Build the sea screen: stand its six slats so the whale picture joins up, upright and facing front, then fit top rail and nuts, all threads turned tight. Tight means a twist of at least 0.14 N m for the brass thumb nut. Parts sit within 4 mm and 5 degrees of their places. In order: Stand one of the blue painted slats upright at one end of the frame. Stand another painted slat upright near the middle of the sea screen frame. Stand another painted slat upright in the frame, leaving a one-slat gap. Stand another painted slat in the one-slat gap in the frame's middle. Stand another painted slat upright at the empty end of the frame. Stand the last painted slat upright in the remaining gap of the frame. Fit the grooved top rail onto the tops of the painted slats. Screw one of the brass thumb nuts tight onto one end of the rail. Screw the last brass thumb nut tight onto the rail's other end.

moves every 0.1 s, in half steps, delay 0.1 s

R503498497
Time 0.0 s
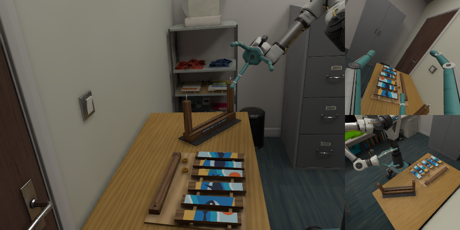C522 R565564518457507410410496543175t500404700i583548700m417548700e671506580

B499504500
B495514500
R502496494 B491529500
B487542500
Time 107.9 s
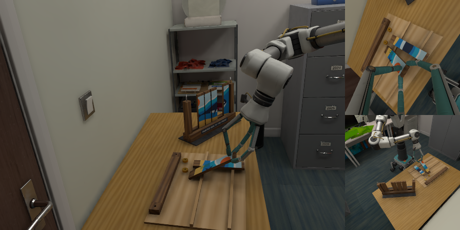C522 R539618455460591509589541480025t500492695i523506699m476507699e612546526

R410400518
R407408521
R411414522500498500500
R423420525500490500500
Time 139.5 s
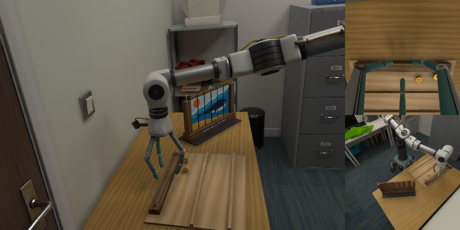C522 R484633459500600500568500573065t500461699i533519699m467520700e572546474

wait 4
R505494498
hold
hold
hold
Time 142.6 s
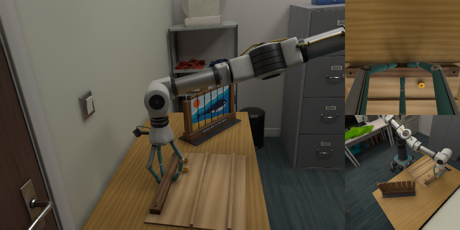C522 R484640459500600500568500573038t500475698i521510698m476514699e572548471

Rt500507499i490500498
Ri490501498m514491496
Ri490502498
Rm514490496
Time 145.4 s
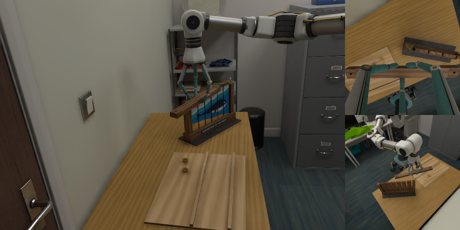C522 R519590520500600500592500538034t500479697i517508697m475514700e606532526

R560454625500516500500
R556458625501516498500i493498498m516492495
R555464621501514498500
R550470612501514498500
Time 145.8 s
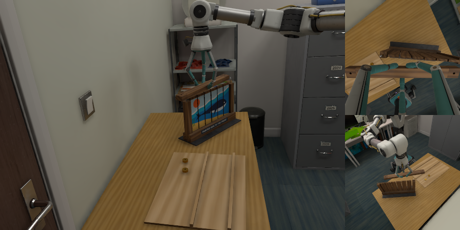C522 R528584541500600500596500529034t500479697i517508697m475514700e615528532

R544482595502512501500t500505499
R533494572502510501500i492500498m514491496
R522502544
R511506521m514490496
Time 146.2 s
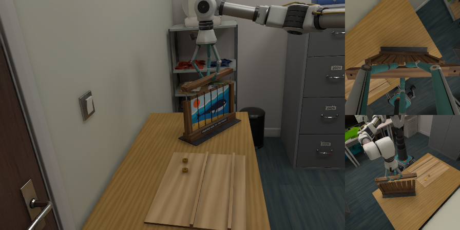C522 R534582556500600500597500523033t500479698i518507697m475514700e620525534

Ri491501498
hold
R505498498
hold
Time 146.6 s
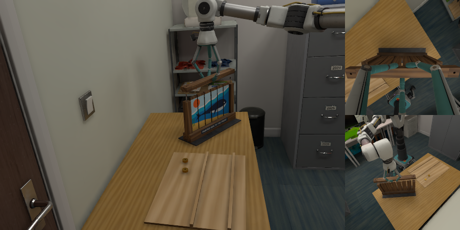C522 R535583558500600500597500523033t500479698i517507697m475514700e621526535

hold
hold
hold
hold
R501496496
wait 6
Ri492502498m515490495
hold
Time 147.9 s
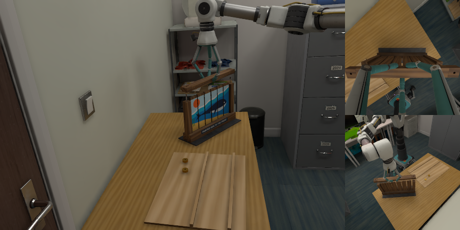C522 R535583558500600501597500523033t500479698i517507697m475514700e621526535

hold
hold
Ri494498498m516492495
hold
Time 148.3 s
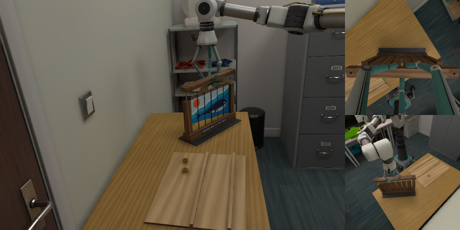C522 R535583558500600501597500523033t500479698i517508697m474513700e621526535

hold
R503498497498500499500i492500499m514491496
R503500497
R501502498496500499500i491501499m514490496
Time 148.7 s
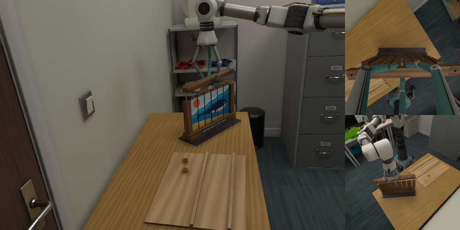C522 R535583558501600500597499523033t500479698i518506697m476514699e621526535

R501504498494500498500
R500506500494500498500
R500506500495500496500
R500506500495500496500
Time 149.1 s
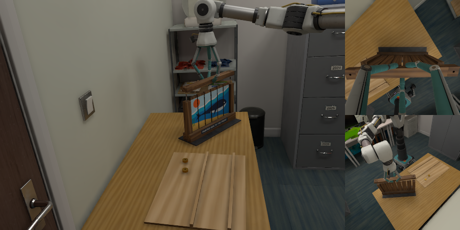C522 R534584558502600497597499523033t500479698i517507698m475514700e619526534

R501504498i492502498
R503502499496500499500
R503502497
R503504497
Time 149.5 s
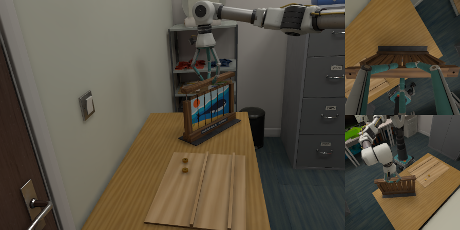C522 R534586558504600495597498523033t500479698i517507697m475514700e617526533

R503508497
R503512497
R503510497
R503508497t500504499i492501497m515490495
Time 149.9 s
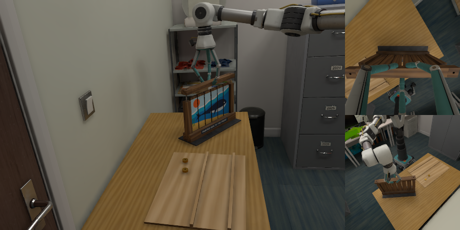C522 R534588558504600495597498523033t500479698i517507697m474514700e617527533

hold
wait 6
Ri492502498
hold
R501498496
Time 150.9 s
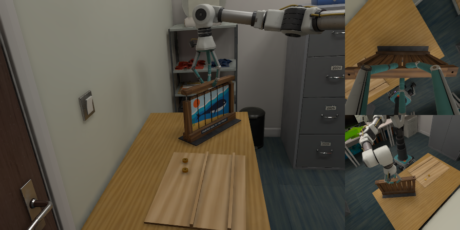C522 R534589558503600494597498523033t500479697i517507697m474513700e617527533

R501500496502500501500
R501502496i494499499m516492495
R503506497
R503508497502502501500
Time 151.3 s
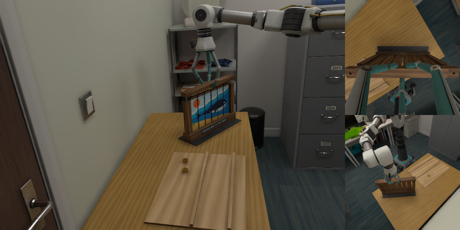C522 R534589558503600495597498523033t500479697i517507697m474514700e617528533

R503512497
R503512497
R503512497
R503510499
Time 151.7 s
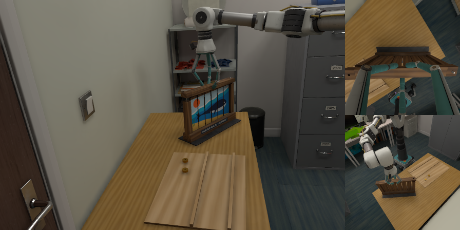C522 R534592558503600496598498522033t500479697i517507697m475514700e618528533

R503508499
Rt500502500i496500499m508495498
Rt500501500i500501500m501500500
Rt500499500i501501500m499500500
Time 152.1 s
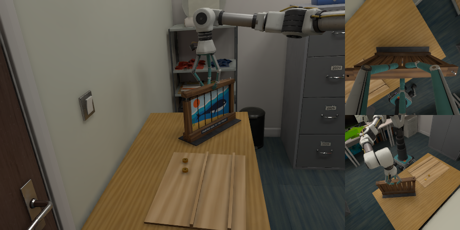C522 R534593558503600495598498522033t500479697i516506697m474514699e618529533

R503504497t500498500i502502500m499501500
Rt500497500i503502500m499501500
Rt500497500m499501500
Rt500490501i510507502m494503500
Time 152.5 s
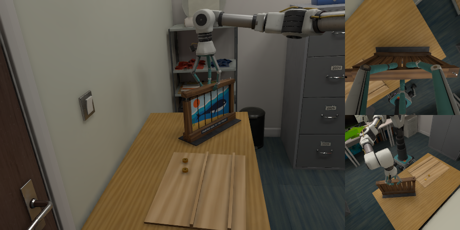C522 R534594558503600496598498522038t500476698i519508697m472516700e618529533

Rt500487501i513509502m492505500
Rt500489502i511509502m495503500
Rm499501500
hold
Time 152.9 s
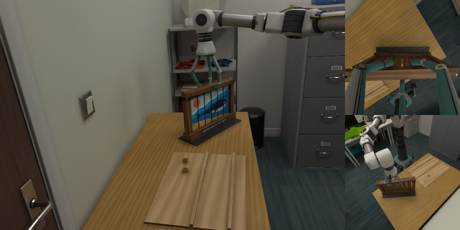C522 R534594558503600496598498522063t500463699i532518699m465520700e618529533

Rt500499500i501501500
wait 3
R496494492
R490494486
R478490473501500503500
R467488462500500504500
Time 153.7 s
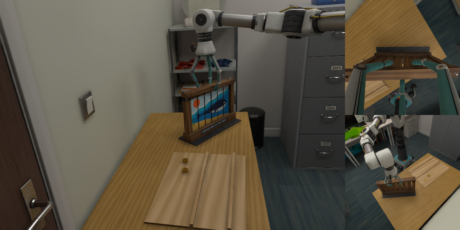C522 R534594557503600496598498522065t500461700i533519699m466519700e617529533

R460486453502498507500
R455486449501498509500
R454484447499500508500
R452484446499500508500
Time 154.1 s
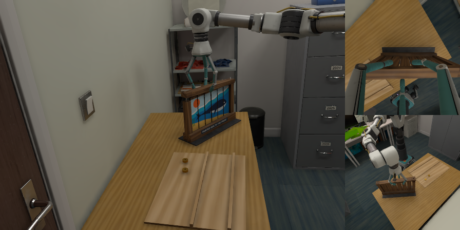C522 R527592551500600496597501522065t500461700i533519699m466519700e614529531

R455486449500500506500
R458488452500500506500
R464492459
R470494465
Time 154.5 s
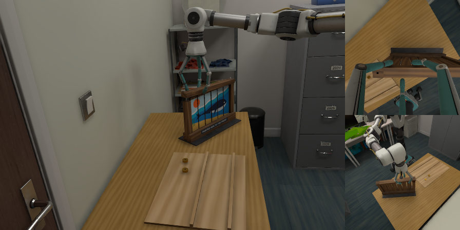C522 R519591543497600496597504522065t500461700i533519699m466519700e610530529

R478494473
R485496482
R493496489
hold
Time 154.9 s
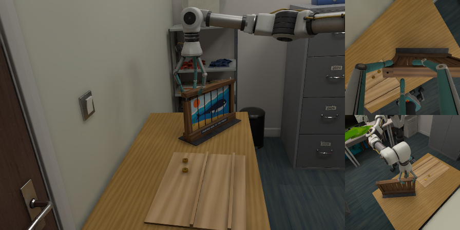C522 R515590539496600496597505522065t500461700i533519699m466519700e606530526

hold
Rt500503500i498499500m503499500
Rt500509500i493496500m507496500
Rt500512500i490494500m510494500
Rt500512500i490494500m511494500
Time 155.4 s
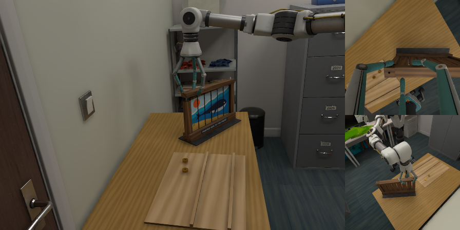C522 R514590539495600496597505522058t500465700i531518699m469518700e606530526

Rt500512500i490494500m511494500
Rt500501499i498499499m503498499
Rt500507498i491495498m509495497
Rt500508498i490495497m509494497
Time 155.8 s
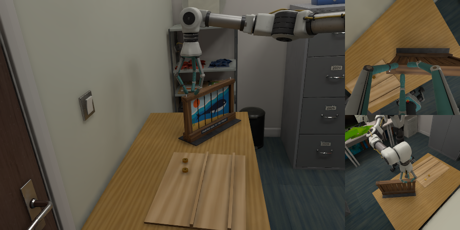C522 R514590539495600496597505522032t500479699i520511699m480512700e606530526

Rt500509498i490495497m510494497
Rt500497502i502502502m497502502
Rt500495502i505503503m495503503
hold
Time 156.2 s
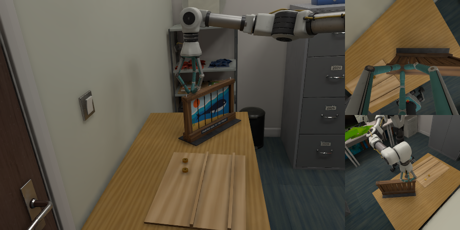C522 R514590539495600496597505522014t500486698i511506697m489506697e606530526

R501498498
hold
R500500500
R500500500503500499500i502501501
R500502500
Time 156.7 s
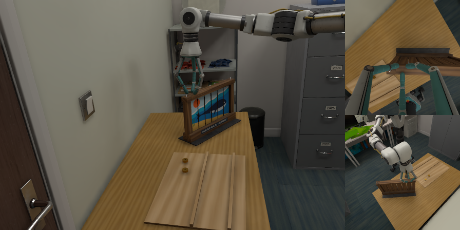C522 R514590539495600496597505522023t500482699i514509699m484509700e606530526

Ri503500501
R503504497
R503506497501500498500i504500501
R503508497
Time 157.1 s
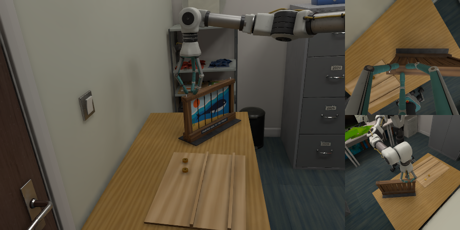C522 R514590539496600497597505522023t500482699i514509699m484509699e605529525

Ri504501502m500501500
Ri504501502
hold
Ri505502502m500501501
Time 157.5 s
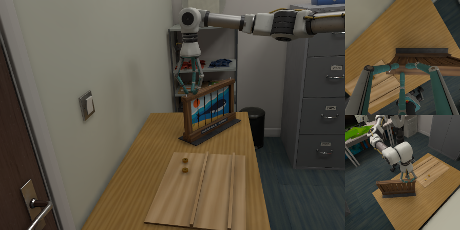C522 R514590539497600497597504522023t500482699i515508699m485508699e604529525

Ri505502503
hold
R501506498i505502503m500502501
R501502498
R501494498i506502503m499502501
R502482494500498500500
R503470486502496501500t500498500i509503502m497502500
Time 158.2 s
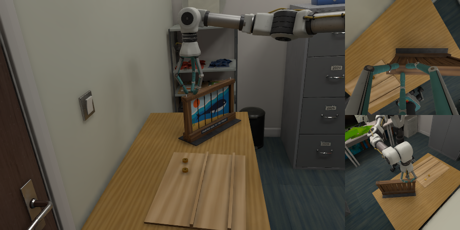C522 R514590539497600497597504522024t500482699i515509700m484510700e604529525

R502468467502492501500t500495500i510505500m495502499
R502476443502488501500i502502498m496501499
R499496416500482500500i498500498
R498518397501476498500i496499499
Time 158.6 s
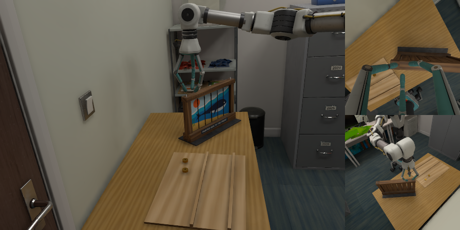C522 R514586534497600498596504527036t500477699i524513700m480512699e604528525

R498536384501472498500
R498550380501470498500
R498564380501466498500
R496574385500462500500
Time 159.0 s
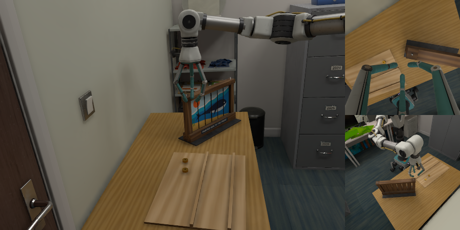C522 R513592516498600498591502541035t500477699i521512700m480512699e603532524

R493586393500460500500
R489592404500460500500
R481598418503458499500
R473602428503456499500
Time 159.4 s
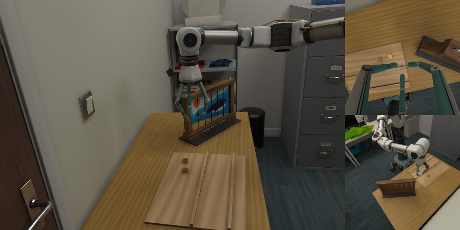C522 R511606500499600498580502560035t500477699i521512700m480512699e600538520

R465604438502456501500
R463604446502458501500
R465596455502464501500
R473584464502470501500
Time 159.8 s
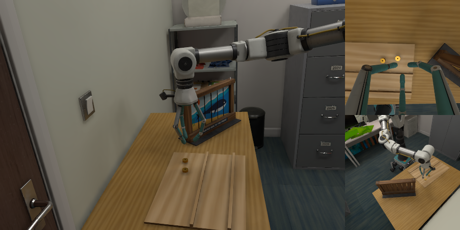C522 R506623490500600499564501577035t500477699i521512700m480512699e594545512

R483564477502480501500
R492542486
R498522493
hold
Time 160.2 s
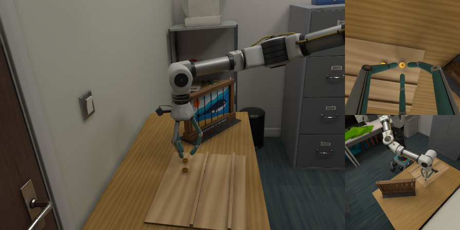C522 R503634487500600500555500583035t500477699i521512700m480512699e590549506

hold
hold
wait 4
R501500498
R501504498
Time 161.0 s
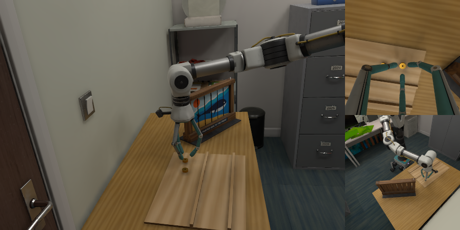C522 R503634487500600500555500583035t500477699i521512700m480512699e590550506

R501512498
R503518499
R503522499
R503522499
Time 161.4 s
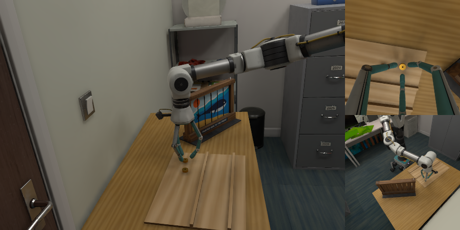C522 R502637487500600500555500583035t500477699i521512700m480512699e590550505

R501518498
R503512499
R503506499
hold
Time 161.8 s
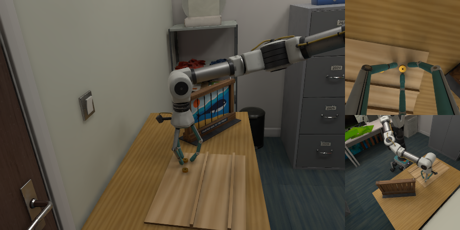C522 R502640487500600500555500583035t500477699i521512700m480512699e590552504

hold
Rt500503500i497498500m502499500
Rt500508500i493496500m507496500
Rt500512500i489494500m510494500
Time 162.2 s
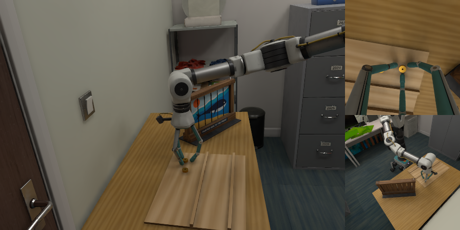C522 R502640487500600500555500583031t500479699i519511700m481511699e590552504

Rt500511500i490494500m510494500
Rt500502499i496498498m503498499
Rt500506496i490494494m510495495
Rt500511494i484490492m516491492
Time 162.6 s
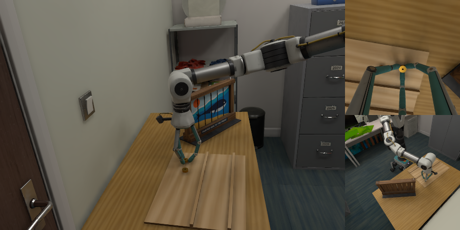C522 R502640487500600500555500583018t500485700i513508700m486508700e590552504

Rt500512495i484490493m516491493
Rm515492494
Rt500511497i483490493
hold
